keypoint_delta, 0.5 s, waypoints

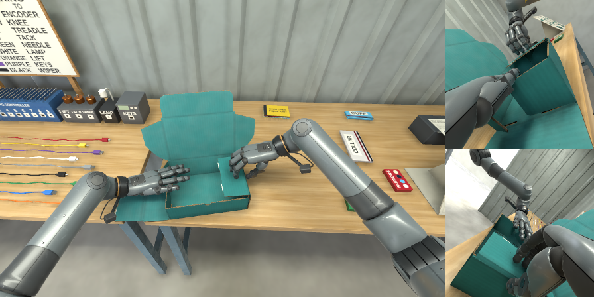R 64 533 401, -35 93 -1, -93 -36 -6, 27, tips 17 26 124, 25 67 124, 6 70 124, -15 71 121. L -190 614 379, 39 90 17, -79 43 -45, 26, tips 57 -104 74, 33 -140 100, 6 -152 102, -22 -143 99. Base. Head 0 46. Camera 626, 0 72 70, 100 0 0

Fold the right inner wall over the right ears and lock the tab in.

R500501500495498500503501501t500500500i500500500m500501500r500499500 L509505495497502480505501487t502501501i500500500m500500500r500501501
